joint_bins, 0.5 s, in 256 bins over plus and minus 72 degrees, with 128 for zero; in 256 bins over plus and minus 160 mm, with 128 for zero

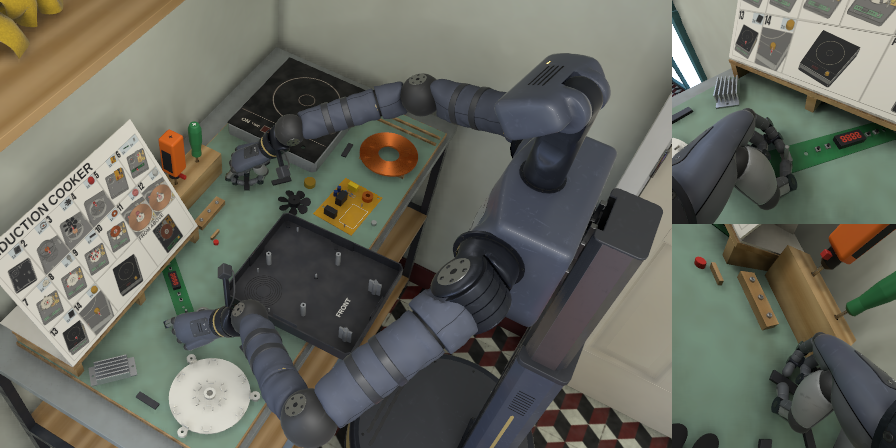R joints 69 15 -94 51 67 -35 11, 702 -74 839, 5 -8 -100, 84 55 -1, 2, tips 18 34 107, 18 59 108, 7 44 66, -10 42 59, -21 41 53. L joints 43 55 -76 93 6 -48 137, 604 317 836, 46 -38 -80, -62 -78 1, 3, tips 18 -33 107, 19 -57 108, 6 -45 62, -10 -43 56, -22 -42 51. Torso joints 757. Base. Camera 26 934 2253, 24 -57 -79, -87 -48 8

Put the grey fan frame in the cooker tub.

123 126 140 115 156 127 94 2 128 128 128 128 128 128 128 128 128 128 128 128 128 128 128 128 128 128 128 128 128 128 0 128 128 128 128 128 128 128 128 128 128 128 128 128 128 128 128 128 128 128
